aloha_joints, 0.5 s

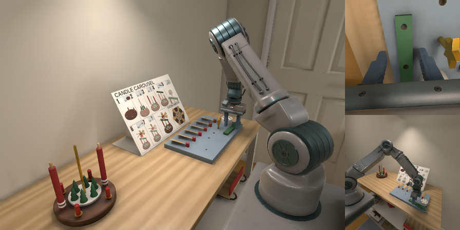R joints 25 48 -42 101 41 48 6, 366 -427 55, 0 -1 -100, 100 -3 0, 48. Torso joints 546. Base. Camera 58 556 544, 51 -76 -40, -83 -56 -1
[0.429, 0.833, -0.729, 1.758, 0.721, 0.831, 0.105, 0.43, 0.546, 0.000, 0.000, 0.000]

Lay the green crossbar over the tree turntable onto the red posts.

[0.437, 0.866, -0.712, 1.750, 0.747, 0.811, 0.125, 0.43, 0.546, 0.000, 0.000, 0.000]
